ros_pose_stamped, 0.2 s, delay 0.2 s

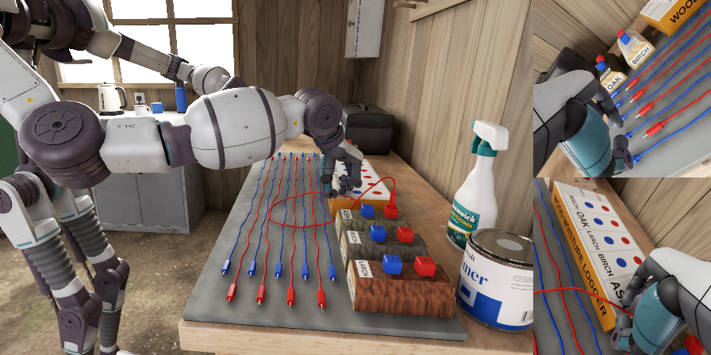R 854 -138 69, 0 0 -100, 76 65 0, 4, tips 24 40 133, 27 75 135, 9 54 93. L 640 391 78, 9 25 -96, -100 0 -9, 3, tips 24 -41 133, 27 -76 136, 8 -54 93. Base. Camera 741 -882 377, -9 94 -33, 100 9 0
right_pose: {position: {x: 0.8538, y: -0.1377, z: 0.0687}, orientation: {x: -0.417, y: -0.909, z: 0.000, w: 0.001}}
right_gripper: {position: 0.0044}
right_thumb: {thumb_x: 0.0240, thumb_y: 0.0399, thumb_z: 0.1335}
right_index: {index_x: 0.0269, index_y: 0.0755, index_z: 0.1347}
right_middle: {middle_x: 0.0087, middle_y: 0.0541, middle_z: 0.0927}
left_pose: {position: {x: 0.6404, y: 0.3905, z: 0.0777}, orientation: {x: -0.703, y: 0.698, z: 0.058, w: 0.121}}
left_gripper: {position: 0.0033}
left_thumb: {thumb_x: 0.0239, thumb_y: -0.0413, thumb_z: 0.1330}
left_index: {index_x: 0.0268, index_y: -0.0758, index_z: 0.1356}
left_middle: {middle_x: 0.0085, middle_y: -0.0542, middle_z: 0.0930}
base: {forward: 0.0000, left: 0.0000, turn_left: 0.000}

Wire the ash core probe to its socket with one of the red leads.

right_pose: {position: {x: 0.8540, y: -0.1376, z: 0.0673}, orientation: {x: -0.417, y: -0.909, z: 0.001, w: 0.001}}
right_gripper: {position: 0.0000}
right_thumb: {thumb_x: 0.0241, thumb_y: 0.0474, thumb_z: 0.1335}
right_index: {index_x: 0.0269, index_y: 0.0673, index_z: 0.1361}
right_middle: {middle_x: 0.0087, middle_y: 0.0542, middle_z: 0.0928}
left_pose: {position: {x: 0.6408, y: 0.3906, z: 0.0779}, orientation: {x: -0.703, y: 0.698, z: 0.058, w: 0.121}}
left_gripper: {position: 0.0032}
left_thumb: {thumb_x: 0.0239, thumb_y: -0.0415, thumb_z: 0.1329}
left_index: {index_x: 0.0269, index_y: -0.0766, index_z: 0.1356}
left_middle: {middle_x: 0.0085, middle_y: -0.0542, middle_z: 0.0932}
base: {forward: 0.0001, left: 0.0000, turn_left: 0.000}
